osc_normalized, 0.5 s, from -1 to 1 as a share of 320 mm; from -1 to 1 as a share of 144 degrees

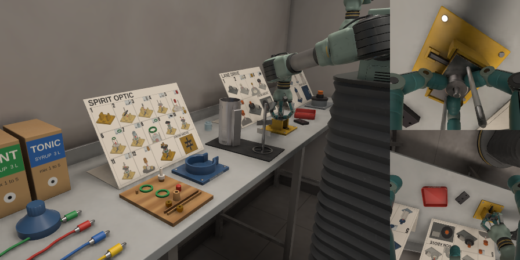R 393 -383 371, 0 0 -100, 0 100 0, 142, tips 0 -82 147, 71 41 147, -71 41 147. L 522 -82 59, 0 0 -100, 30 95 0, 23, tips 0 22 132, 15 -10 132, -15 -11 132. Base. Camera -306 1088 458, 75 -58 -32, -61 -79 -1

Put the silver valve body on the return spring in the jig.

[0.000, 0.000, 0.000, 0.000, 0.000, 0.000, -1.00, 0.000, 0.000, 0.000, 0.000, 0.000, 0.000, 0.000, 0.000, 0.000, 0.000, 0.000, 0.000, 0.000, 0.000, 0.000, 0.45, 0.000, 0.024, 0.005, 0.031, -0.016, 0.004, -0.031, -0.019, 0.004, 0.000, 0.000, 0.000]
